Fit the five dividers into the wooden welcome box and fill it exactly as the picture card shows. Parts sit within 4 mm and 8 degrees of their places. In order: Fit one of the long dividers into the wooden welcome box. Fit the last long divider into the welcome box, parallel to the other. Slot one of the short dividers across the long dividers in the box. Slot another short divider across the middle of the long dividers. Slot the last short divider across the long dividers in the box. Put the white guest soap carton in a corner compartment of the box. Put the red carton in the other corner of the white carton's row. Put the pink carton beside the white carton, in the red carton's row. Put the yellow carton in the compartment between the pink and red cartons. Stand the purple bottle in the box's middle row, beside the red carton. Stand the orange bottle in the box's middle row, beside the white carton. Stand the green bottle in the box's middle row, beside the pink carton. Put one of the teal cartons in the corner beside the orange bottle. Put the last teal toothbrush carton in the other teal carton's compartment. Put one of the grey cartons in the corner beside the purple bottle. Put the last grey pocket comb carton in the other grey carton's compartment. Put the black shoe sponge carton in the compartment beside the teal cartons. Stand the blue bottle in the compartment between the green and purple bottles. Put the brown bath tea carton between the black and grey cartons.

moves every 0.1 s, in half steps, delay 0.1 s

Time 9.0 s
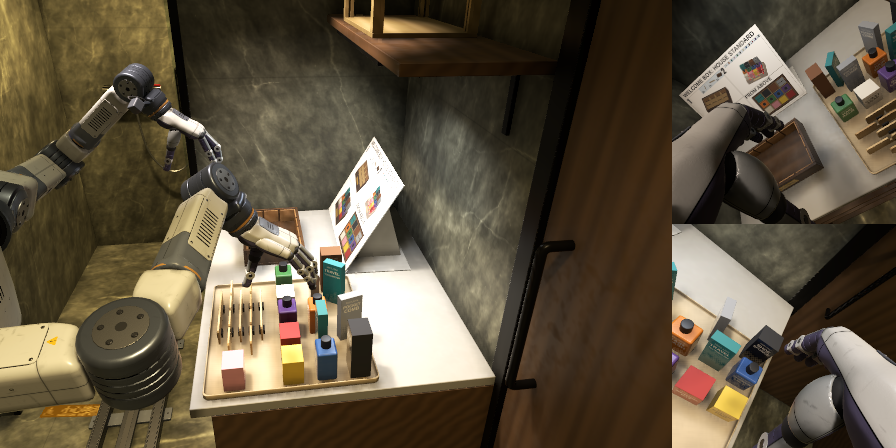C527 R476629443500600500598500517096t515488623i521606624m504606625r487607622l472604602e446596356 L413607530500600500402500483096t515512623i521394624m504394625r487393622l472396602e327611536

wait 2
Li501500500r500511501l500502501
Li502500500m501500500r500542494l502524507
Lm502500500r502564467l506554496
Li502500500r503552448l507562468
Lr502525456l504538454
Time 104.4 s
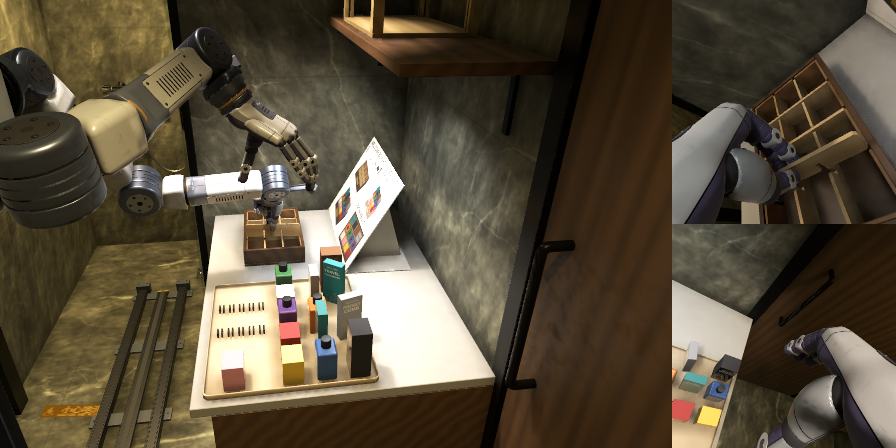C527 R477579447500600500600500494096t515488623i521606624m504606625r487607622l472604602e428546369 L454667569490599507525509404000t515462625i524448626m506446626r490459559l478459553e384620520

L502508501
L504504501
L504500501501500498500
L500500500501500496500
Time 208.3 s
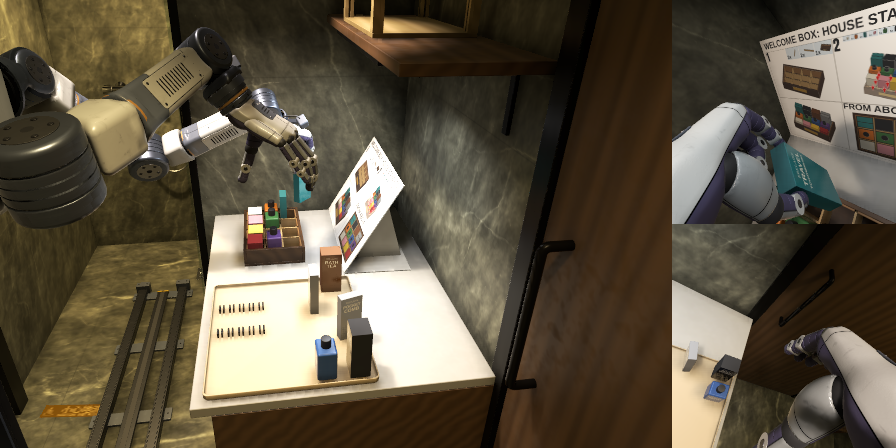C527 R477579447500600500600500494096t515488623i521606624m504606625r487607622l472604602e428546369 L475622578505599509452510413031t515485624i515422626m506455563r490457556l478459551e383605541

L476504566502458501500
L477502564502460501500
L477504564500458500500
L477504564500458500500
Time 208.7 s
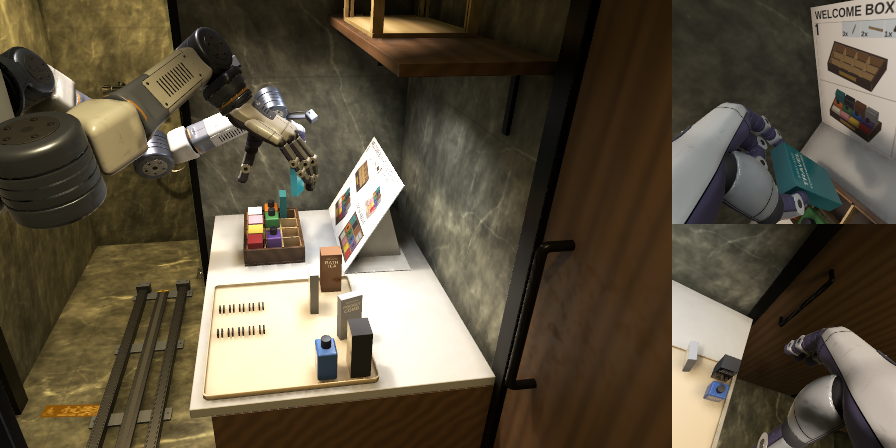C527 R477579447500600500600500494096t515488623i521606624m504606625r487607622l472604602e428546369 L470623591503599510478510403031t515485624i515422626m506455563r490457556l478459551e387603542

L477504564499458502500
L478506562501460502500
L478510560502462501500
L484522545502470501500
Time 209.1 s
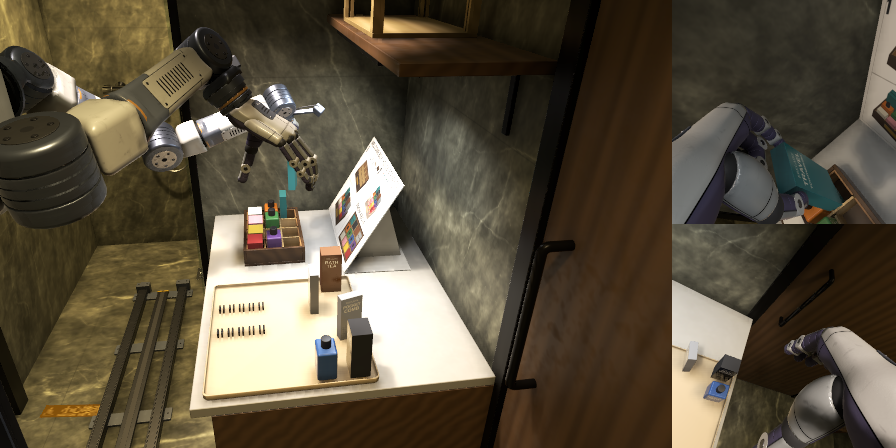C527 R477579447500600500600500494096t515488623i521606624m504606625r487607622l472604602e428546369 L465624604499600510507510401031t515485624i515422626m506455563r490457556l478459551e393597542

L489534528500480500500t500488499
L495534513
hold
L500506500
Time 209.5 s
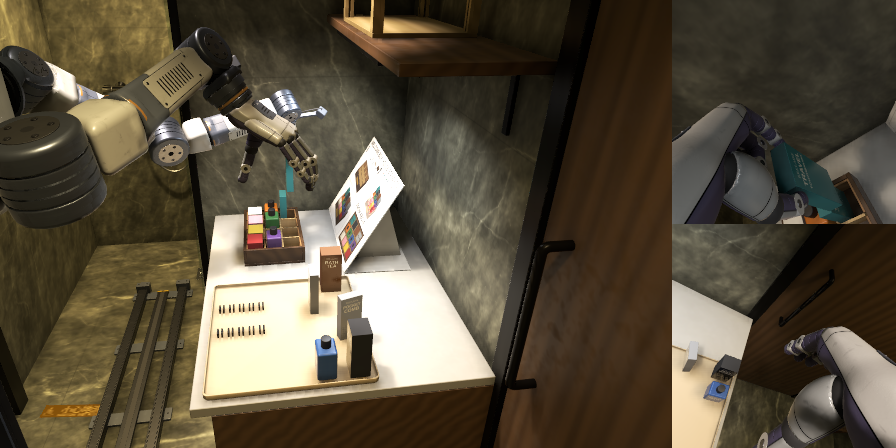C527 R477579447500600500600500495096t515488623i521606624m504606625r487607622l472604602e428546369 L463630609498600510519510402032t515485624i515422626m506455563r490457556l478459551e395596542

hold
L500500500
hold
hold
hold
L500498500
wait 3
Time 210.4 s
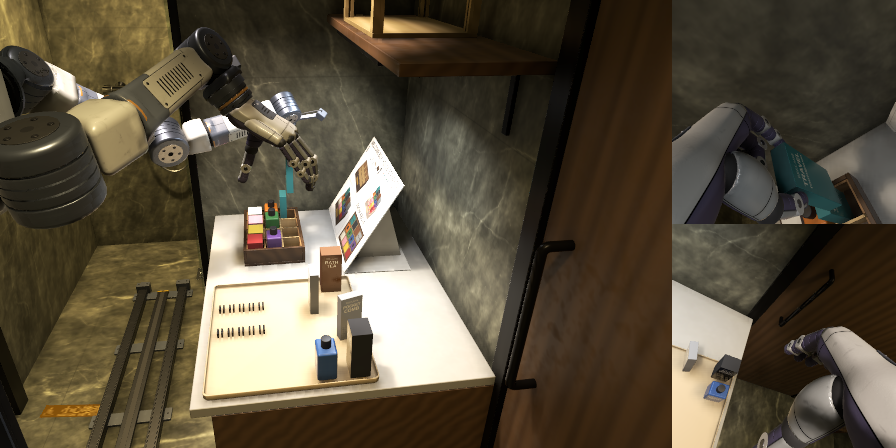C527 R477579447500600500600500494096t515488623i521606624m504606625r487607622l472604602e428546369 L463630609498599510518510402032t515485625i515422626m506455563r490457556l478459551e395596542

L504512501
L506528502498502499500
L504546501
L500554500
L498560499
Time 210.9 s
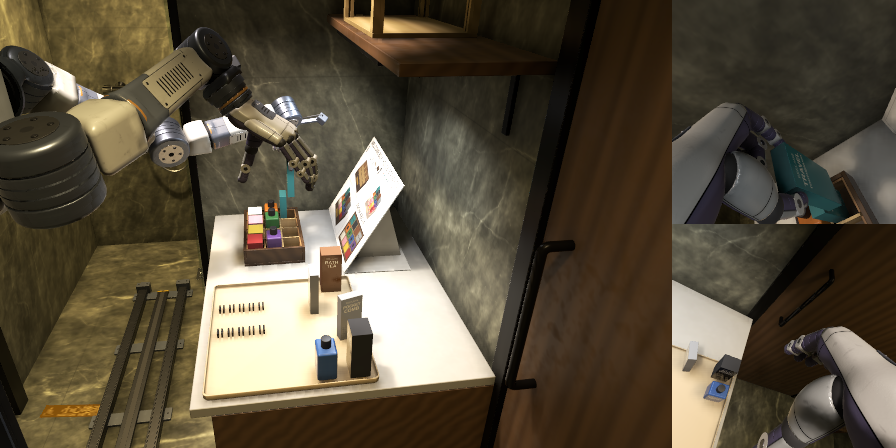C527 R477579447500600500600500494096t515488623i521606624m504606625r487607622l472604602e428546369 L464636610498600509518509402032t515485625i515422626m506455563r490457556l478459551e396597540

L498560499
L500554500
L500540500
L500520500
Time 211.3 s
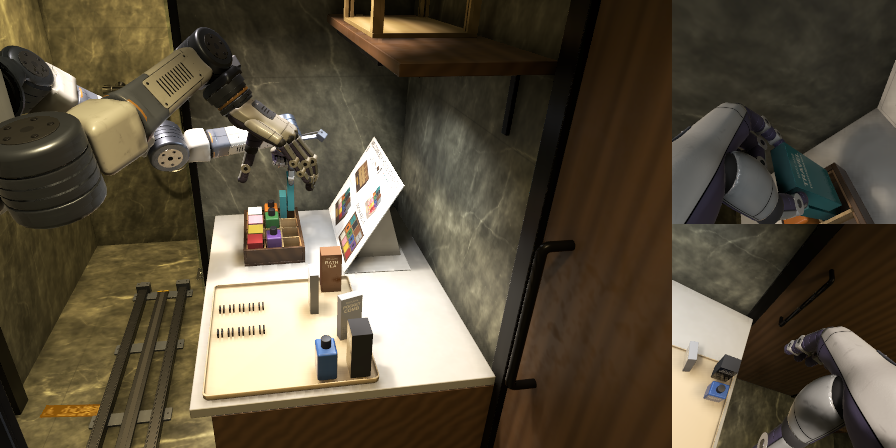C527 R477579447500600500600500494096t515488623i521606624m504606625r487607622l472604602e428546369 L464647610498600509517509402032t515485625i515422626m506455563r490457556l478459551e396598539

hold
hold
L500500500
hold
L500502500
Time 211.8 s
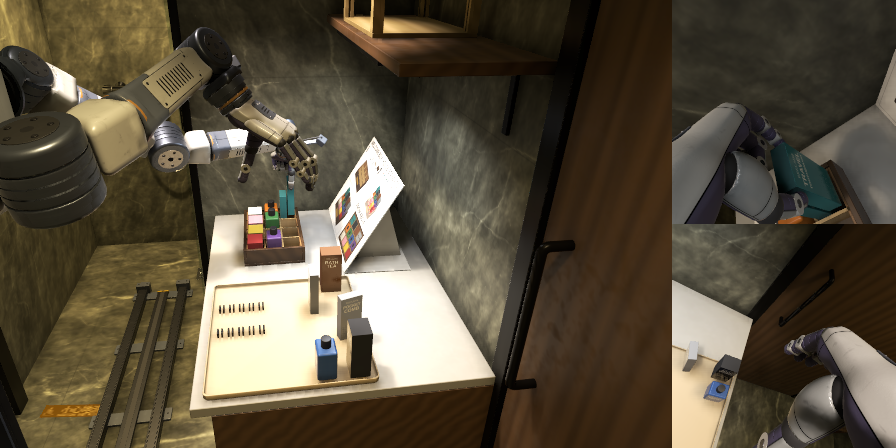C527 R477579447500600500600500494096t515488623i521606624m504606625r487607622l472604602e428546369 L464649610499600509518509402032t515485625i515422626m506455563r490457556l478459551e396598539

L498506499
L498510499502498501500
L498512499
L501512498
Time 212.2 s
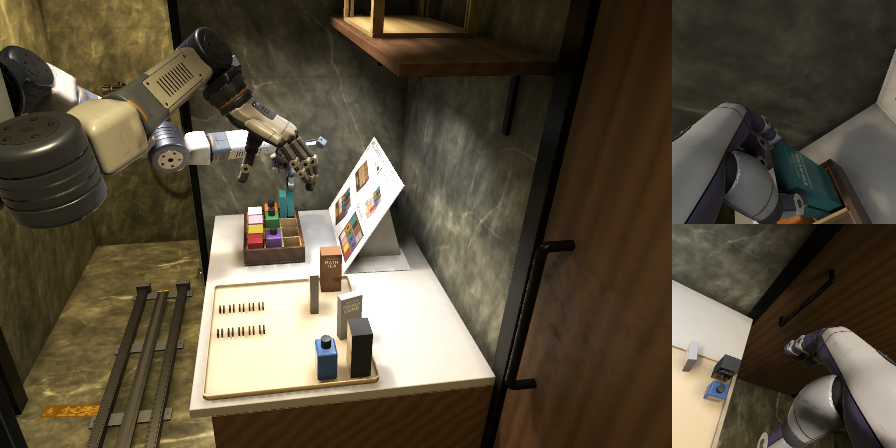C527 R477579447500600500600500494096t515488623i521606624m504606625r487607622l472604602e428546369 L463651610498599510518510402032t515485625i515422626m506455563r490457556l478459551e397598538

L501512498
L500512500
L500512500
L500512500
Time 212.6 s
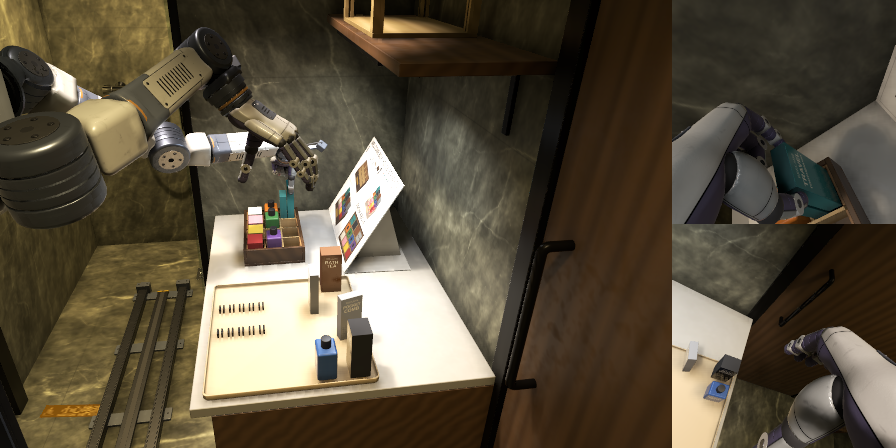C527 R477579447500600500600500494096t515488623i521606624m504606625r487607622l472604602e428546369 L463653610498599510518510402032t515485625i515422626m506455563r490457556l478459551e397598538

L500514500
L500512500
L501512498
L500512500
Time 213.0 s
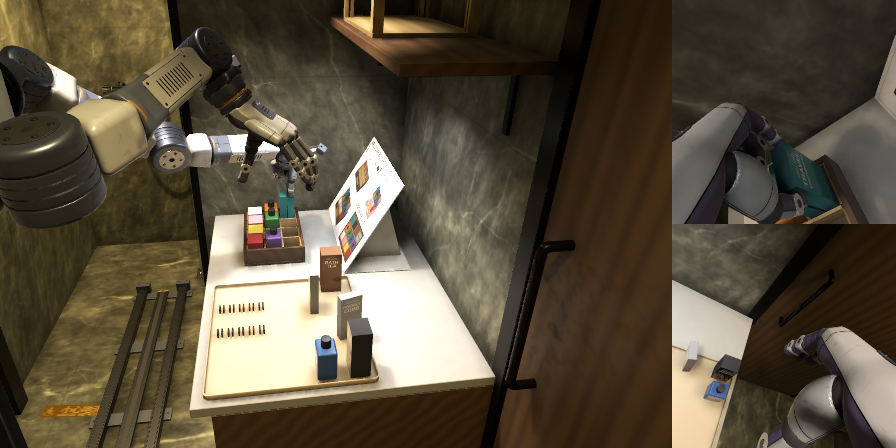C527 R477579447500600500600500494096t515488623i521606624m504606625r487607622l472604602e428546369 L464656609498599510518510402032t515485625i515422626m506455563r490457556l478459551e398598537

L500512500
L500512500
L500512500
L500512500
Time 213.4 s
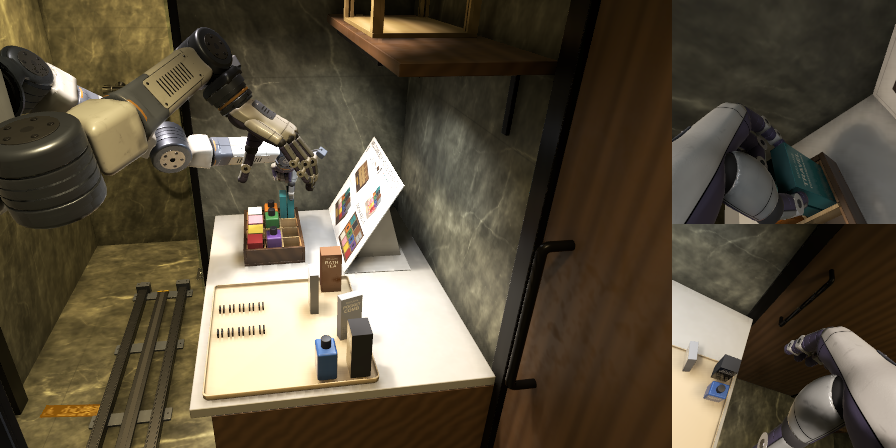C527 R477579447500600500600500494096t515488623i521606624m504606625r487607622l472604602e428546369 L463658609498599510518510402032t515485625i515422626m506455563r490457556l478459551e399598537

L502510501
L500512500
L500512500
L500510500
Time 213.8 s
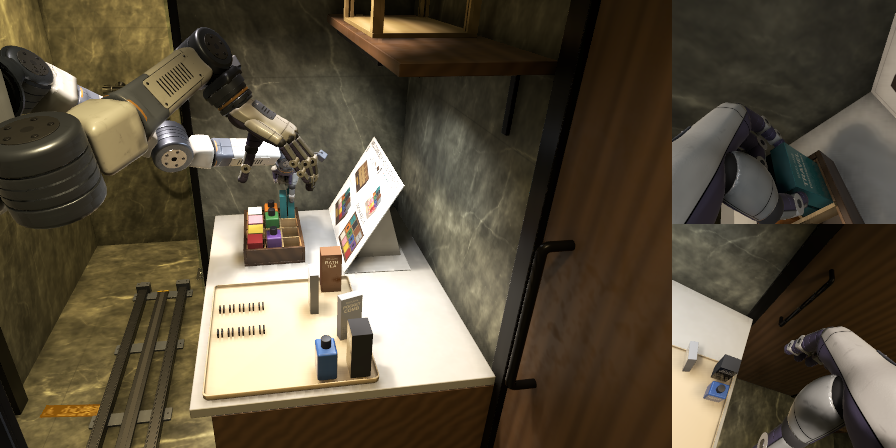C527 R477579447500600500600500494096t515488623i521606624m504606625r487607622l472604602e428546369 L464661609498599510518510402032t515485625i515422626m506455563r490457556l478459551e400597536

hold
hold
hold
hold
hold
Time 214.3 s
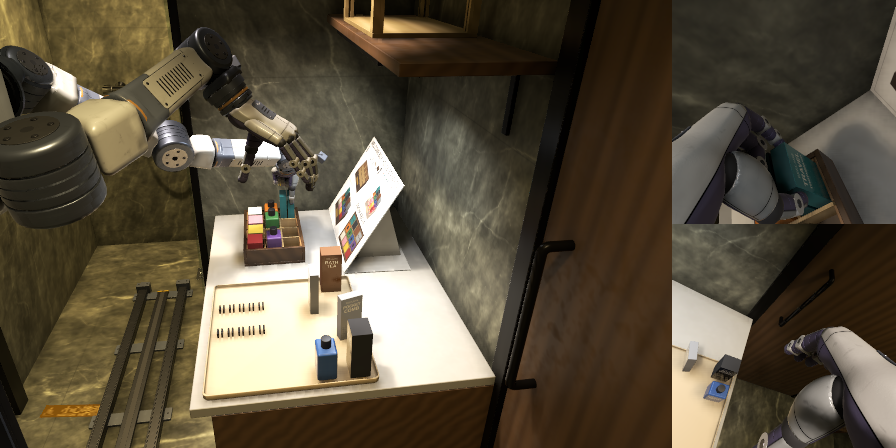C527 R477579447500600500600500494096t515488623i521606624m504606625r487607622l472604602e428546369 L464661609498599510518510402032t515485625i515422626m506455563r490457556l478459551e400597536

L500502500
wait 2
Lt500491499i501509499
Lt500497500i500503500
Lt500501500i500499500
Lt500503500i500497500
Lt500505500i500495500
Lt500506500i500494500m500501505r500500503l500500503
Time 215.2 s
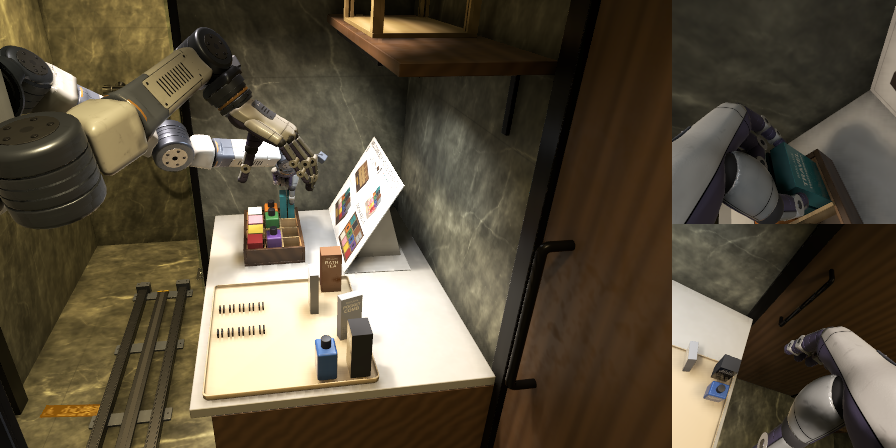C527 R477579447500600500600500494096t515488623i521606624m504606625r487607622l472604602e428546369 L464661609498599510518510402035t514487625i515419626m506455563r490457556l478459551e400597536

Lt500503500i500496500m500501506r500501504l500501503
Li500499500m500500506r500502507l501502506
L500496500m500500506r500501504
L500476500m500501505r500500504l500500503
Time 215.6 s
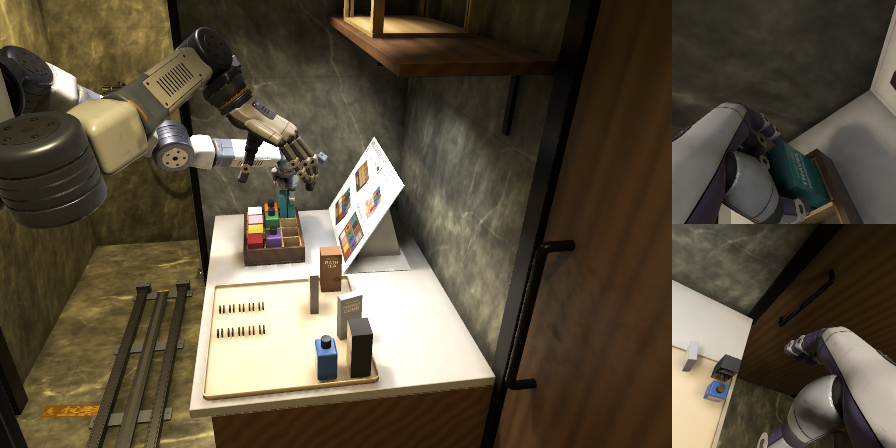C527 R477579447500600500600500494096t515488623i521606624m504606625r487607622l472604602e428546369 L464661609498599510518510402041t514491625i515415626m506456569r490459562l479460556e400597536

L501452496500502500500m500501504r500500502l500500502
L503432480500508500500r500500502l500500502
L507430458498518499500r500500502e454534511
L514452431498528501500r500500502e450540503
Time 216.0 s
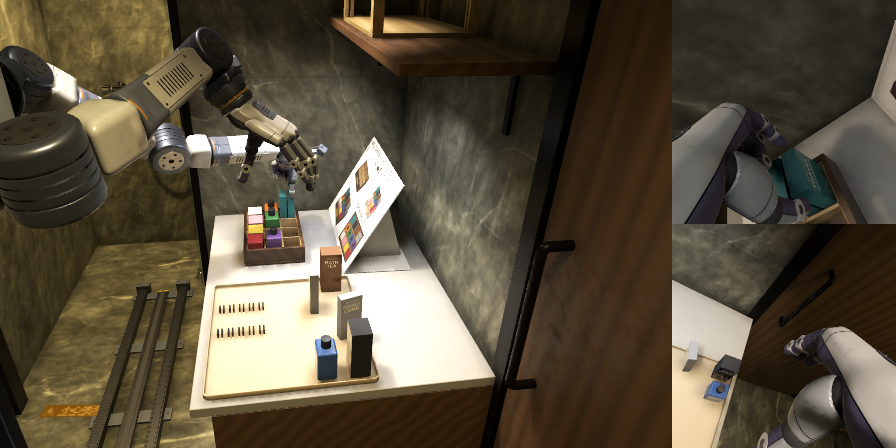C527 R477579447500600500600500495096t515488623i521606624m504606625r487607622l472604602e428546369 L464652607499599510515510402040t515491625i515415626m506457574r490459565l479461559e393602538

L519480412497536503500r500501501e454542492
L522500398497540503500e459542483
L522504398496542501500
L522506398496542501500
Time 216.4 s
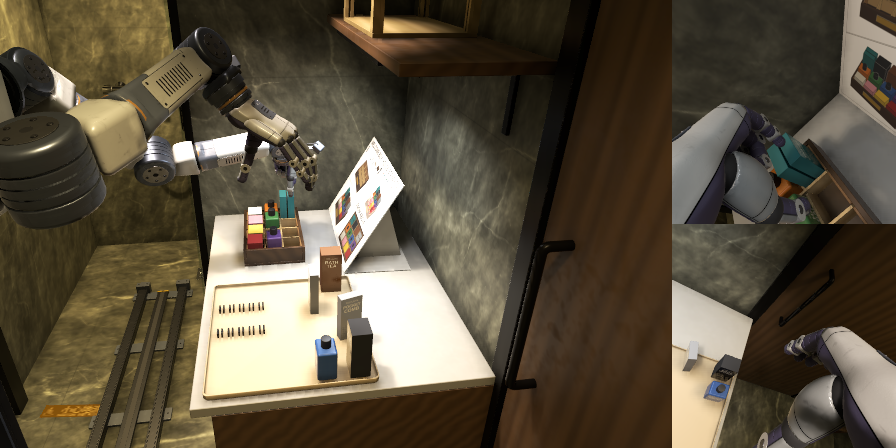C527 R477579447500600500600500495096t515488623i521606624m504606625r487607622l472604602e428546369 L468647590500600509490509401040t515491625i515415626m506457574r490460566l479461559e385610535

L522506400498542501500
L522506400498540501500
L522506398498542501500
L522506398495542503500
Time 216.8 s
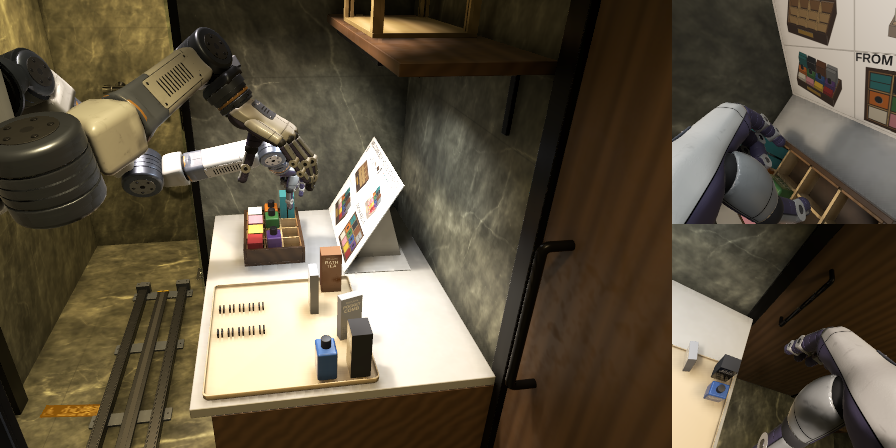C527 R476579447500600500600500495096t515488623i521606624m504606625r487607622l472604602e428546369 L472648569501600507463507407040t515491625i515415626m506457574r490460566l479461559e380615532

L522506398495542503500e490512491
L522506400496540501500e494508492
L521504402498540501500
L524504399498542501500
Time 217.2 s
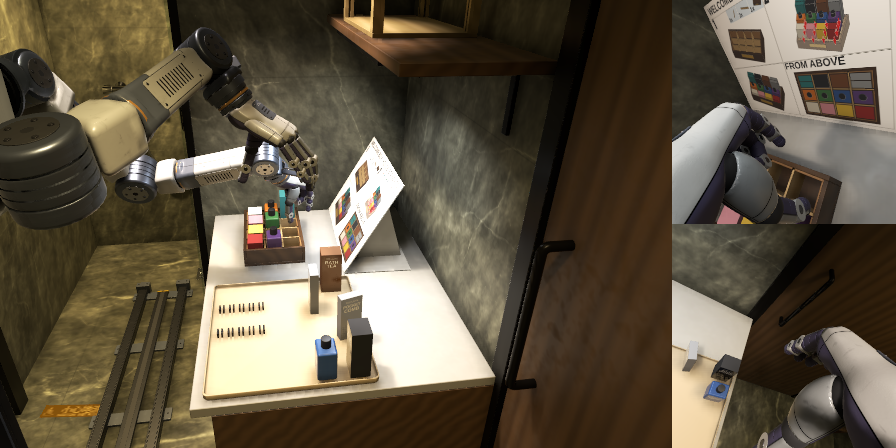C527 R477579447500600500600500494096t515488623i521606624m504606625r487607622l472604602e428546369 L477649549501600505438505422040t515491625i515415626m506457574r490460566l479461559e378617530

L524504399498542501500
L524506399496540501500
L522504400496540501500
L522506400496542501500
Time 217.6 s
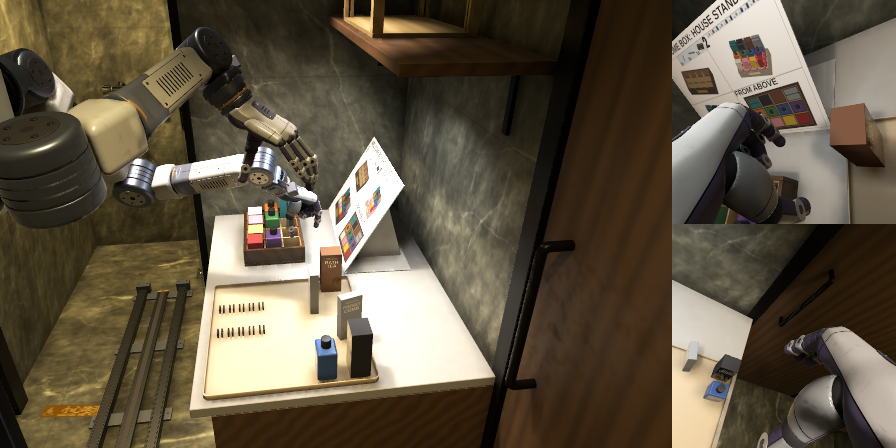C527 R477579447500600500600500494096t515488623i521606624m504606625r487607622l472604602e428546369 L482650529501600503418503442040t515491625i515415626m506457574r490460566l479461559e380618526

L522504400498542501500
L521506404498540501500
L519508410498536501500
L516516432498528501500
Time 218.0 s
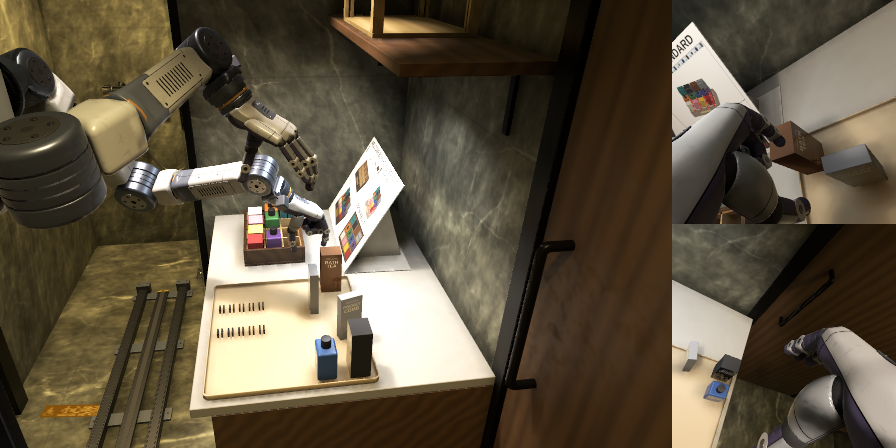C527 R477579447500600500600500494096t515488623i521606624m504606625r487607622l472604602e428546369 L486651509501600501406501467040t515491625i515415626m506457574r490460566l479461559e384619522

L511520457498518499500
L503518480
L500508494
hold
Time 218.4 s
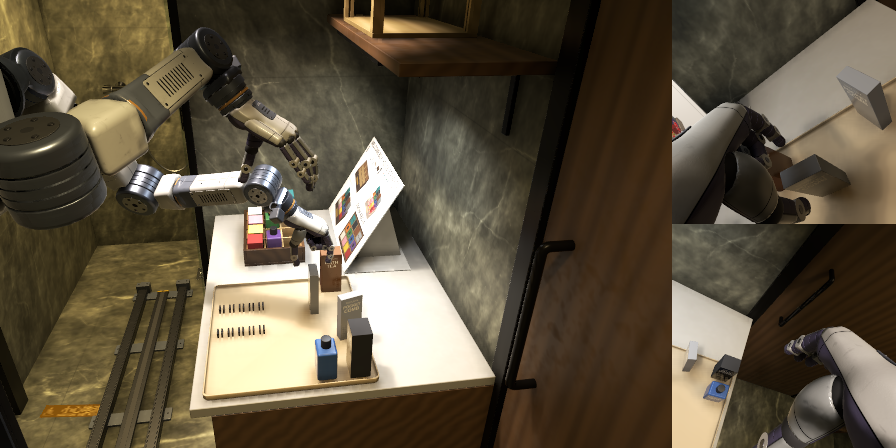C527 R477579447500600500600500494096t515488623i521606624m504606625r487607622l472604602e428546369 L488654501501600500402501478040t515491625i515415626m506457574r490460566l479461559e385619520

hold
hold
L502502501499502502500t500489500i500511500
L501506502
L501506502500502500500t500490500i500511500
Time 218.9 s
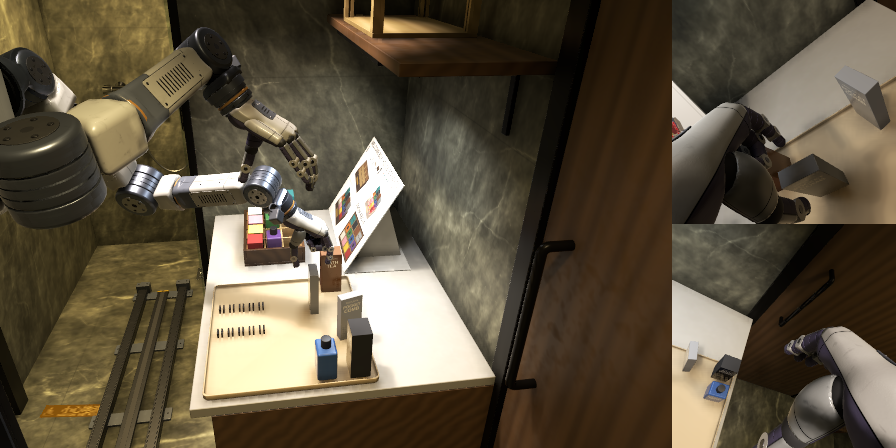C527 R477579447500600500600500494096t515488623i521606624m504606625r487607622l472604602e428546369 L488655501500600500402500479033t515486625i515421626m506457574r490460566l479461559e385619520

L502508501500502500500t500492500i500507500
L502508501500504500500t501500499i501505499
L502508501t501494499i501510498m500500498r500500498l500500499
L502506501t501500500i500503500m500500501r500500501l500501500
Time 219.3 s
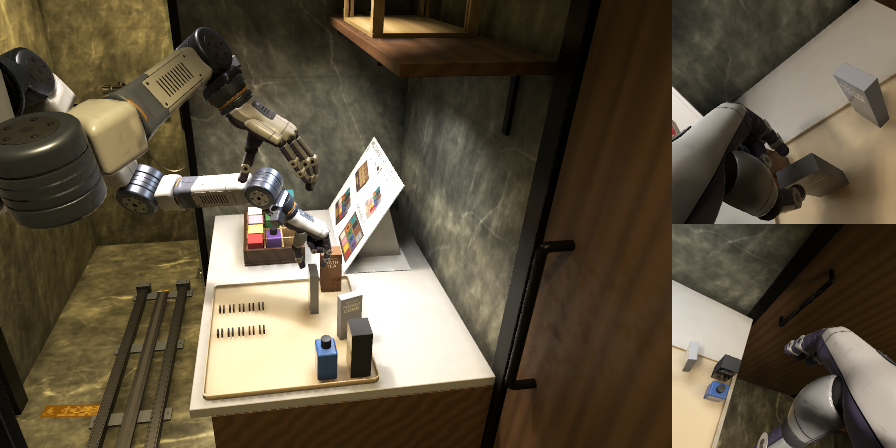C527 R477579447500600500600500494096t515488623i521606624m504606625r487607622l472604602e428546369 L488656501500600500402500480020t515478624i515430625m506457574r490460566l479461559e385619520

L500508500t500495499i500505499m500499500r500500499l501500500
L500512500t499499501i499497501m500500501r500500501
L500518500t500499500l500500501
L500524500m500500501
